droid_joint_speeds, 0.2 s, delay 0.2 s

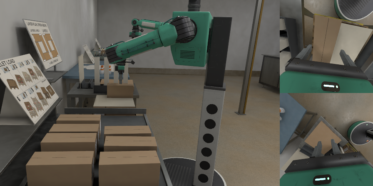R joints 98 61 -91 61 91 -96 -77, 656 -608 1158, 2 1 -100, -98 22 -1, 33. L joints 68 4 -87 79 68 -87 100, 566 -92 912, 1 0 -100, -43 90 0, 99. Torso joints 735. Base. Camera -124 1448 1267, 31 -91 -26, -94 -34 4

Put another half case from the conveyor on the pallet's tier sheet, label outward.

[-0.01, 0.00, 0.00, 0.00, 0.00, 0.01, -0.01, 0.70, -0.09, 0.66, 0.01, 0.85, -0.03, -0.06, 0.17, 0.10, 0.002, 0.000, 0.000, 0.00]
